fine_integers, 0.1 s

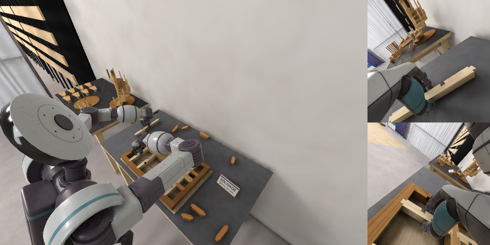R 483 353 831, -1 2 -100, 0 100 2, 21, tips 22 36 153, 34 77 154, 9 77 154. L 740 611 808, 0 0 -100, 4 -100 0, 26, tips 21 -34 153, 34 -80 155, 9 -80 155. Base. Camera 135 -567 1848, 53 57 -63, 69 -72 -6
48274,35290,83123,51,-31362,-304,2094,2172,3604,15307,3401,7733,15416,921,7742,15388,73989,61089,80838,31400,666,16,2562,2120,-3425,15310,3381,-8030,15483,865,-8023,15463,0,0,0

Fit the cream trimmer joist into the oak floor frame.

48274,35290,83123,48,-31364,-302,2233,2172,3504,15307,3378,7751,15424,908,7765,15379,73984,61090,80851,31400,666,17,693,2121,-3825,15310,3381,-7530,15483,865,-7523,15463,8,10,-1
